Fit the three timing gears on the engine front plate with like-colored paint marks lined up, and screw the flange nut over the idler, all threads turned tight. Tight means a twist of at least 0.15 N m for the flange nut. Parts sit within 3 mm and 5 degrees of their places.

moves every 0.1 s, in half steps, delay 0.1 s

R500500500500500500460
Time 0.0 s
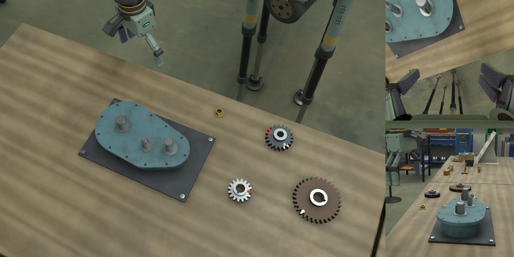C563 R458691400500600492432506573120e488654487

R507502489500510498460
R520504473498526496460
R532508456498544494460e496476478
R538510449499558490460e498466472
R540510445499568488460e487484467
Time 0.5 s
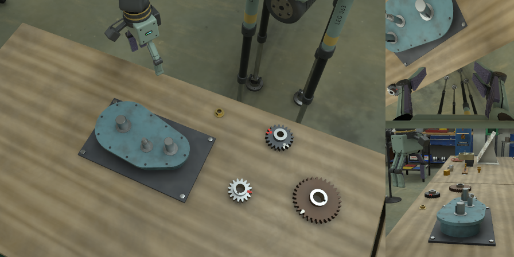C563 R463692394501600491450508586095e487652484

R540510447499570488465e481500466
R538510449501570488500e475512466
R536510451501570486500e479508466
R534510452501570486500e482502469
R532510456503570486500e482506469
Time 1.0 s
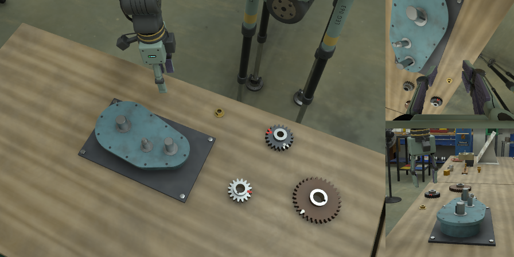C563 R473695380507599489510510599055e483651476

R531508458503570486500e482508469
R531508458503570486500e480516468
R531508458505570486500e486502469
R531510458505570486500e485508467
R529508460505570486500e486506469
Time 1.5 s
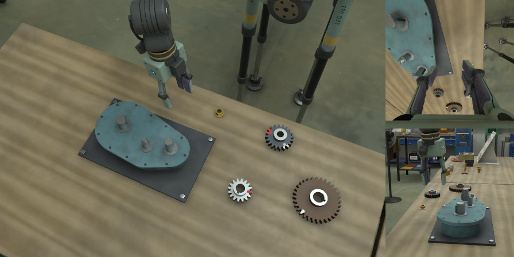C563 R481697370511599488567501575055e479652467

R529508460505570484500e483518467
R529508460507572485500e487510467
R529510460509572485500e493496467
R529508462509570485500e493498467
R529508460509570483500e491504467
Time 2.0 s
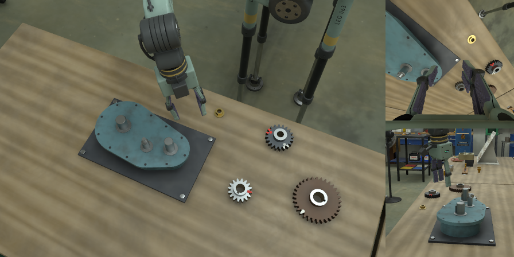C563 R488699360516598486597487522055e475653458

R529510460509570483500e493504467
R527510460511570483500e491510465
R529510462511568483500e493506465
R529510460511570483500e497496466
R529510460513570483500e495504465
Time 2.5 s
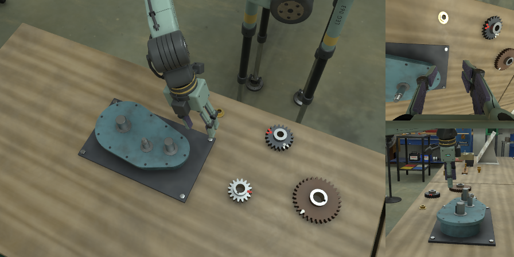C563 R496702349521596484588474461055e473655449

R529508460513570483500e495504463
R531512458514570481500e497500464
R531512458514568481500e495510461
R531512458516566481500
R532512456516566481500
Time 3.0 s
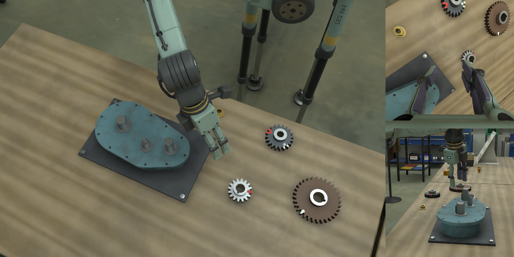C563 R504704339526595482545471415055e472655440

R534512454518568481500e501500458
R536514453518568481500e499510456
R536518451518568481500e504502452
R538520449518566481500e510488453
R538522449518562481500e506504450
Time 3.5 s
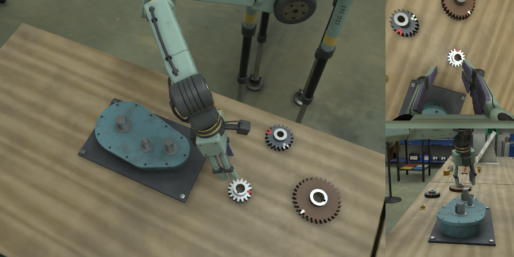C563 R512708327530593480485484402055e473655428

R536526449518560481500e502520448
R529530460513546485500
R516528479509528491500
R507522492
R500510498500504500500
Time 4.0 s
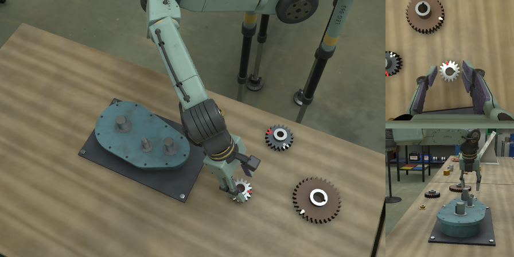C563 R519715318534592479448500415055e474657417

hold
hold
hold
R500502500
R500508502
R498516502
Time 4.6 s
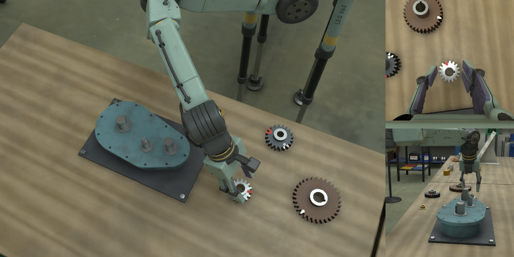C563 R519716317534592479447500415055e474658417

R498526502
R498532502
R500526502
R500516502
R500508500
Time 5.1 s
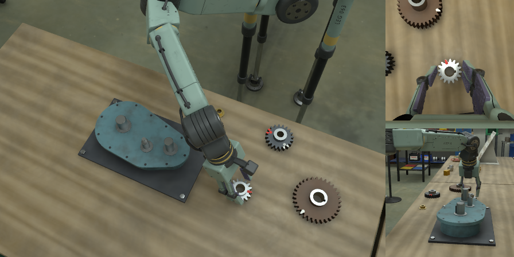C563 R519722318534592479447500415055e473661418

hold
hold
R500500500500500498469
hold
R500500500500500500500
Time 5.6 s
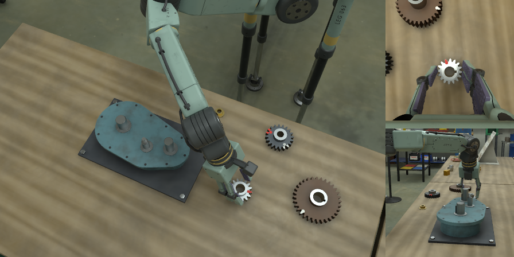C563 R519723318534592479447500415053e473662418

hold
hold
hold
hold
hold
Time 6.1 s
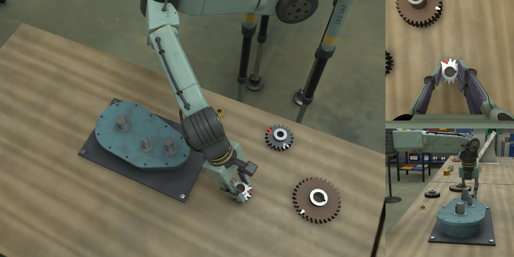C563 R519723318534592479447500415035e473662418

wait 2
R500482500500496500500
R496462502500486500500
R487450509500464500500e503498492
R477450514500446500500e503506482
R471456518500434500500e504512472
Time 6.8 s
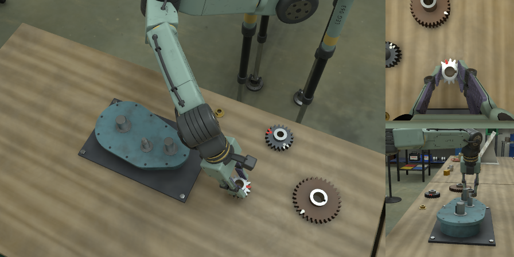C563 R517716319537592485462500407034e473661417

R471462518500432500500e507512466
R472468520500430500500e509508463
R470472520500430500500e511506463
R471474518500430500500e515498457
R471476518502432500500
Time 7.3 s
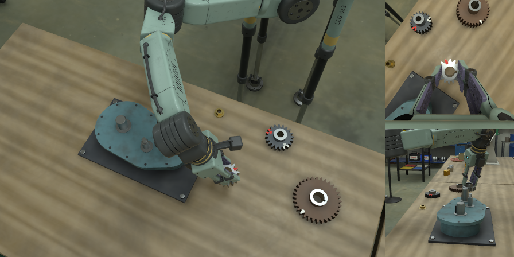C563 R510707324539592508521499402034e475664409

R473476518502430500500e521482462
R471476518500428500500e523468468
R471476516500430502500e524460474
R471478516500432502500e524460480
R471478518500430502500e520472481
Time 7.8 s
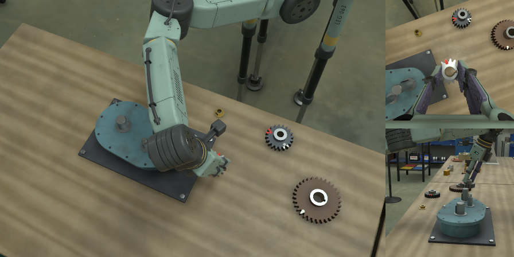C563 R502701328527592529574500432034e480659400

R471478518500430500500e517472487
R471478516500432500500e518460495
R471478516500432500500e520452502
R469480516500430500500e517456507
R469480516500430500500e511466513
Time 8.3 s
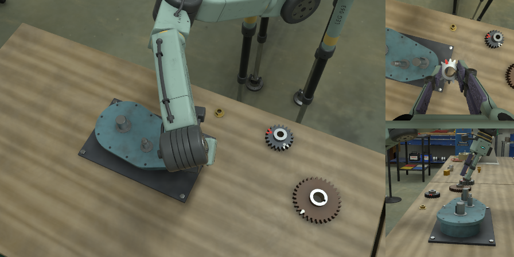C563 R495696332506592539599499487034e485649398

R467480517500432500500e502474520
R467480517500430500500e496482526
R465482517500432500500e494486532
R465482517500430500500e491488539
R462482521500432500500e486490547
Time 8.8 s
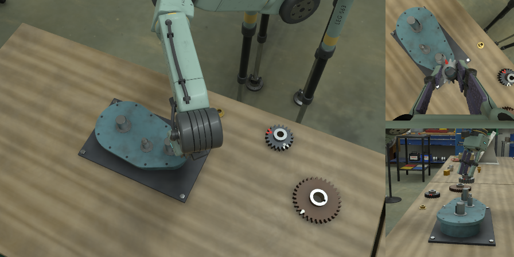C563 R486692337482592535589500547034e485643404

R458484521500432500500e484492553
R456498523500432500500e477504558
R460510519502440500500e474520556
R475518512502460500500
R490522505500480500500
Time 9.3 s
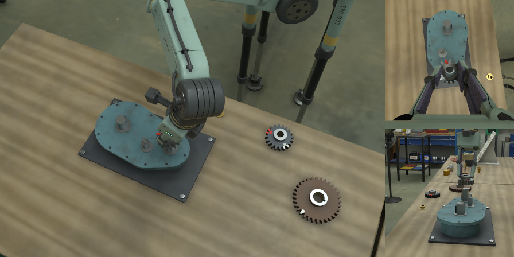C563 R476692342466592520549500587034e480643417

R500516500500492500500
hold
hold
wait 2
R500500500
R502504500500500498500
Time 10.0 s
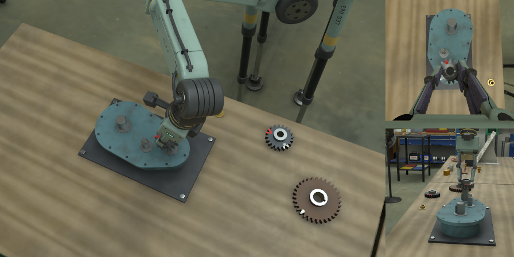C563 R475694342465592518544500590034e478646419

R502508500
R502510500
R500510500
R500510500
R502510500
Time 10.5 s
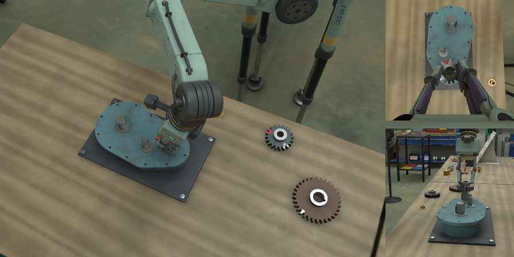C563 R475697342465592518544499590034e478647419

R502512500
R500510500
R500510500
R500510500
R500510500
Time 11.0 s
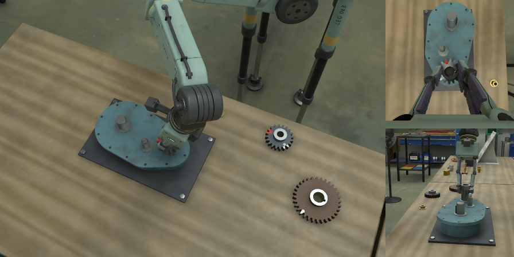C563 R475700342465592518544499590034e477649419

R500510500
R502510500
R502510500
R500510500
R500510500
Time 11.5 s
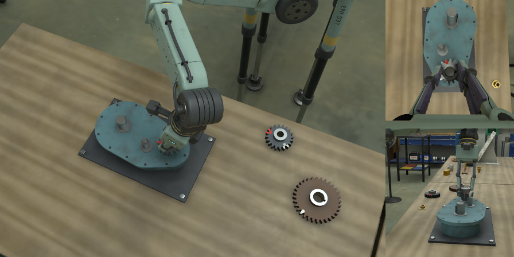C563 R475703342465592518544499590034e476650419

R500510500
R502510500
R502510500e500498502
R500510500
R500508500
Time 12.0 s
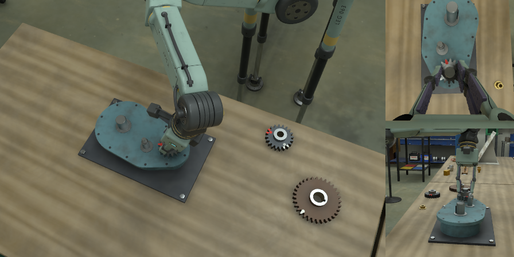C563 R475706342465592518544499590034e476652419

R500508500
hold
hold
R500500500500500500510
hold
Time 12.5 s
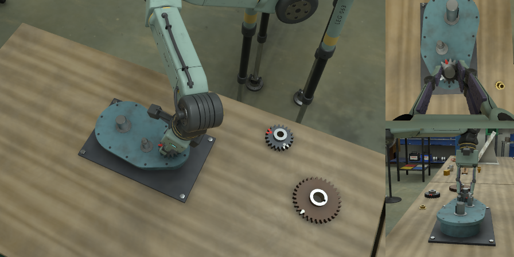C563 R476707342465592518544499590035e476652419

R500498500
hold
hold
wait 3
R500484500500500500518
R500466500
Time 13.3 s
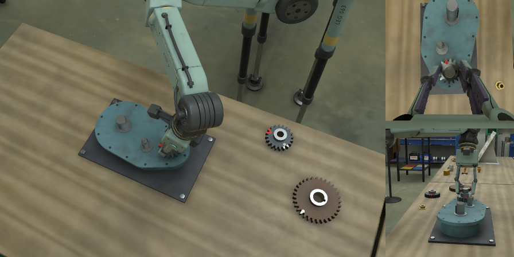C563 R476707342465592518544499590045e476652419

R504454500
R514454497500498500500
R543466485500492498500e513478483
R572480474500486498500e516482469
R595494467500482498500e518488455
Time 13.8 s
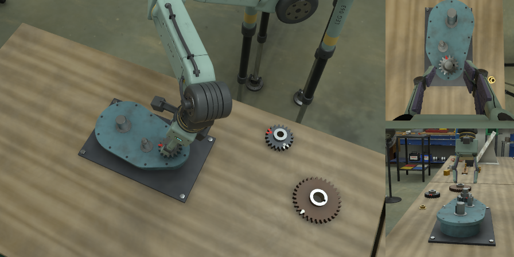C563 R481697340465592516541499591063e478648418

R605502466500480498500e518496449
R607508464498478498500e520498445
R607512464498476500500e523502442
R607514462498474500500e527502438
R605516464500474498500e531502438
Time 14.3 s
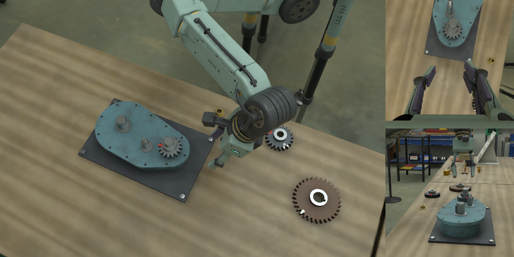C563 R508698331463593509523500597063e483646405

R605518464500472498500e535504435
R607520464498472500500e539506433
R605522464498472500500e543506433
R605524464500474500500e550508430
R603526464500476502500e554510430
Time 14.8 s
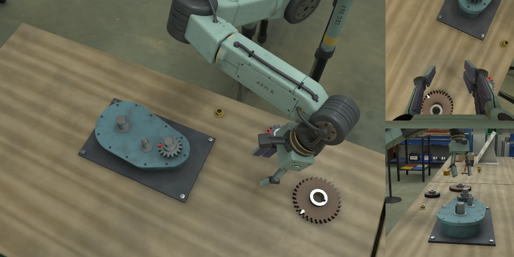C563 R535703322462592499499500600063e493647388

R605530466498476502500e557514432
R603534466498476502500e561516435
R593534469500480502500e559518442
R580538474500484502500e554520450
R562540481500488500500e541524461
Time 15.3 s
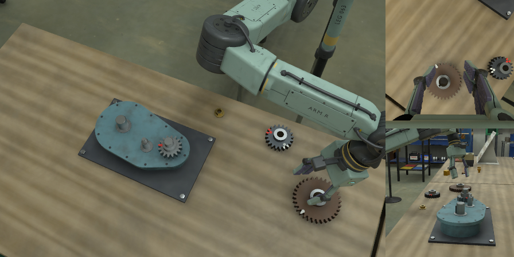C563 R561711314461592492479500598063e508650370

R535536489498492500500e522518478
R512528495
R502518500
R500506500
hold
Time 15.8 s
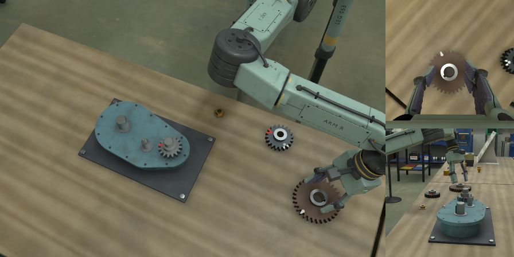C563 R567719312461591490475500597063e514654365

hold
hold
R500512498
R502524498
R502524498502500500500
R502516500
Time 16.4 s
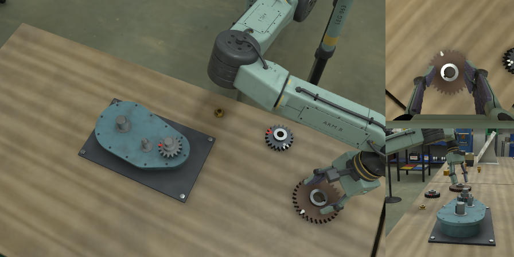C563 R567721312461591489475500597063e514656364

R500506500
hold
hold
R500500500500500500469
hold
hold
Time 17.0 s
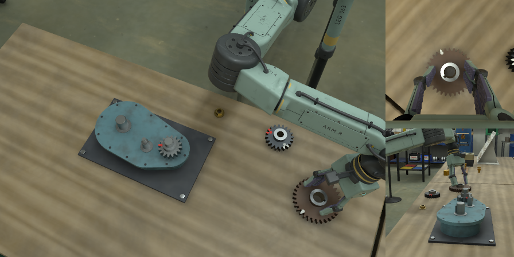C563 R567723311461591490475500597063e514657363

hold
hold
hold
hold
hold
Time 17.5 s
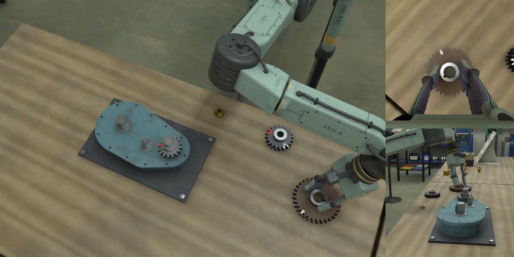C563 R567723312461591490475500597042e514657363

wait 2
R498480502500504500500
R492458503500512500500
R465442513498532500500e488466521
R440438525498554500500e476464530
R421446532500568500500e467470536
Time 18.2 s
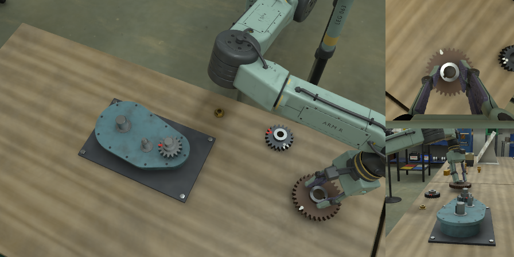C563 R565716313460592494485500599042e513654365

R421456534502570500500e465480535
R423466532502572502500e465484535
R425468532500572502500e465484537
R429474531500572500500e467486536
R432476529500572500500e467490538
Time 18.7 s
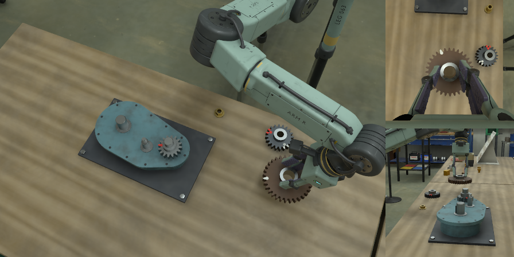C563 R545706321464592518544500590042e504648374

R436478527502572500500e469490538
R438478527502572500500e469490540
R438480527500572500500e469490542
R438480525500572502500e468490546
R440482523500572502500e470490546
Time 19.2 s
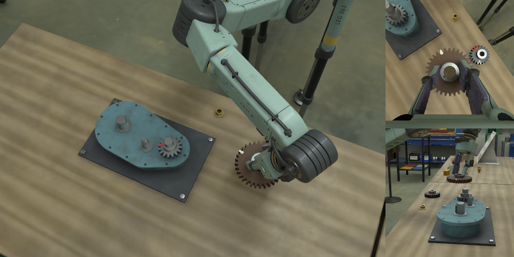C563 R529701328483592536589499545042e495646385

R444482524500570500500e470490548
R442484524500572500500e472490552
R440484523500572500500e474490556
R440484523500572500500
R442484524500572500500e466512555
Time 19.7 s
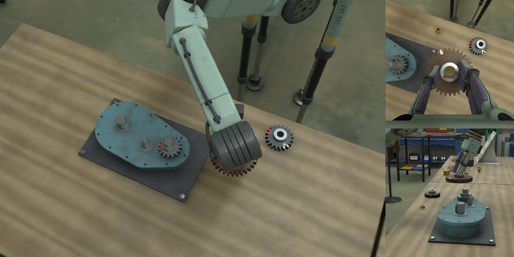C563 R514697334507592539598499483042e488643398

R442484524502572500500
R440488521502572500500
R440486521500570500500e469516562
R440486521500572500500
R440488523500572500500e472520570
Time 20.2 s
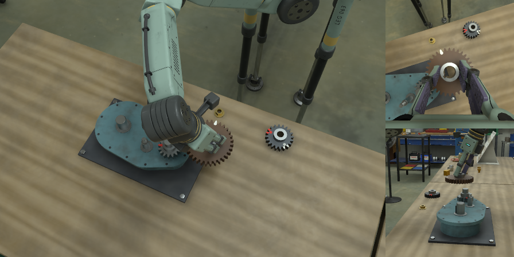C563 R499693339529592527569500427042e480646413

R438490523500572500500e478516571
R438488523500572500500e482516571
R436488523500572500500e485518569
R436490523500570500500
R434492525500570500500
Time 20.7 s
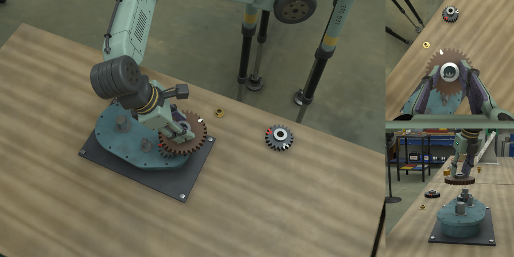C563 R483691345540592504511499401042e474650431

R430492525500570500500e497512566
R428490524500572500500e499514564
R426494526500570500500e499518560
R421496530500570500500e501516558
R415500531498572500500e505510559
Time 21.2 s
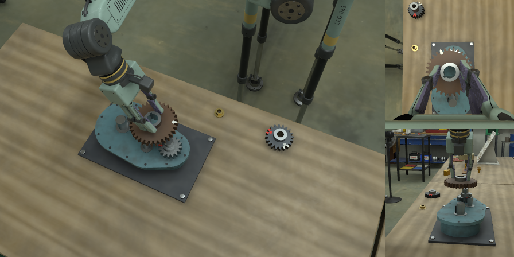C563 R465689351535591479450499413042e474653447

R413506531500570500500e512496553
R419520530500562500500e513494545
R436528523500550500500
R463532515500532500500
R487526507500514500500
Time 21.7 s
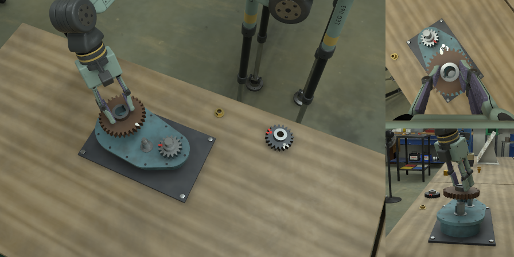C563 R444693359519591463411500454042e475654459

R500516500500504502500
R500506500
R500498500500500500500
hold
hold
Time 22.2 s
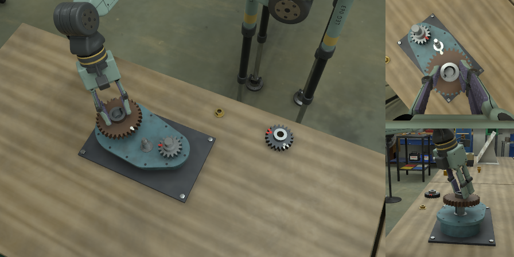C563 R443697359515591462408499460042e476655461

hold
R500498502
R500500504
R500502506502500498500
R500504504
R500508502
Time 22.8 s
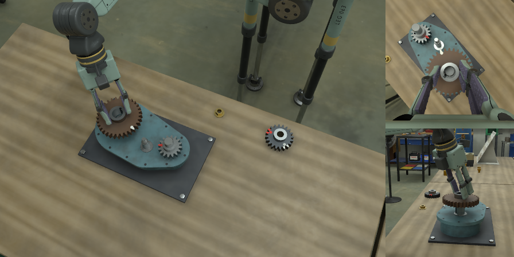C563 R443698360517591463409500460042e475656461

R500510500
R500508500
R502508500
R502508500
R500508502
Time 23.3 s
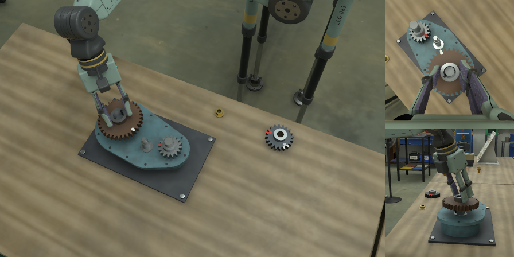C563 R443700360516591463408500460042e475657461

R500508502
R500508502
R500510500
R500510500
R500508500
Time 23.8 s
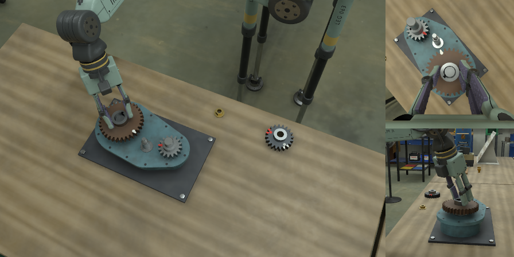C563 R443703360517591463408500460042e475659462

R500508500e502498504
R500508502e502498504
R500508502e502500504
R500508500
R500508500
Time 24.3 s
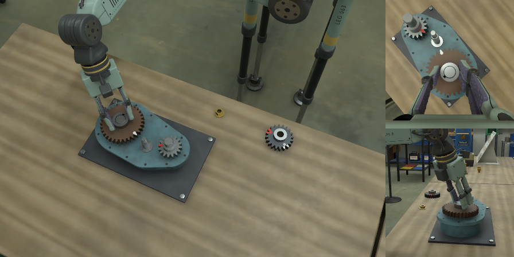C563 R443706360517591463408500460042e475659462

R500506500
hold
hold
R500500500500502500510
hold
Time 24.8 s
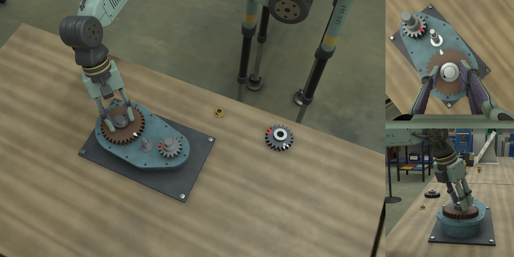C563 R443707360516591463408500460042e474660462

R500498500500500500500
hold
hold
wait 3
R500484500500500500504
R502468500
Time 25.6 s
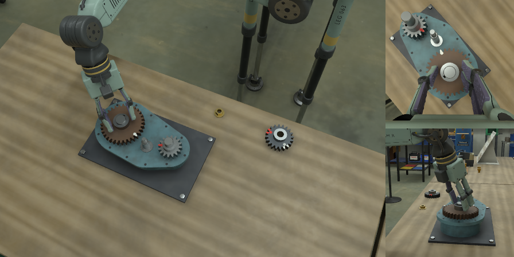C563 R443707360516591463408500460052e474660462

R504454500
R514456501500498500500
R542464497500496500500e511474509
R575476496502492500500e515472517
R599488496502490500500e516476521
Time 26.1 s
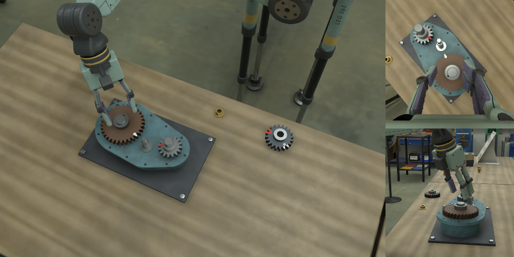C563 R446697360517591463409500459056e476655463

R607496494500488500500e514482521
R611502495502486500500
R615504495502484500500e501504510
R613508495502484500500e494520504
R609510494500484500500
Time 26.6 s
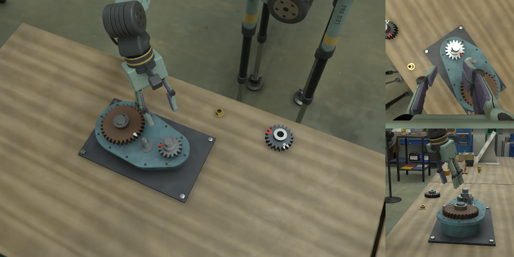C563 R474696359519592466414499449056e479651467

R611512495500482500500
R613512495502482500500
R611514495502482498500
R611518493500482498500e496488474
R609520492500484498500
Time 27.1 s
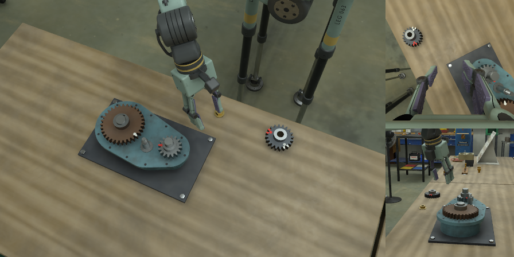C563 R502699357523593471422499437056e478652465

R609522494500484498500
R611526495500484498500
R607530494500486498500e496484448
R603536494500486500500e497480442
R597542496500488500500e499480438
